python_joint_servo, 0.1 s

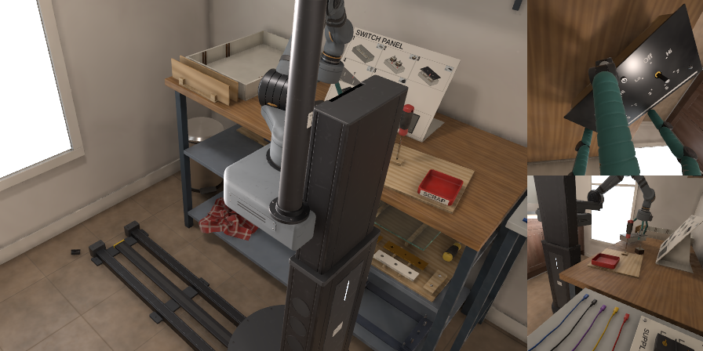R joints 33 44 39 99 -5 57 25, 315 -421 923, 10 15 -98, -83 55 0, 126. Torso joints 790. Base. Camera -528 802 1745, 52 -60 -60, -73 -68 5
arm.servo_j([0.572, 0.761, 0.688, 1.736, -0.083, 0.987, 0.430])
arm.gripper.move(0.126)
torso.move(0.790)
base.move(0.000, 0.000, 0.000)

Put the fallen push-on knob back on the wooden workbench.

arm.servo_j([0.600, 0.782, 0.681, 1.752, -0.113, 0.993, 0.419])
arm.gripper.move(0.118)
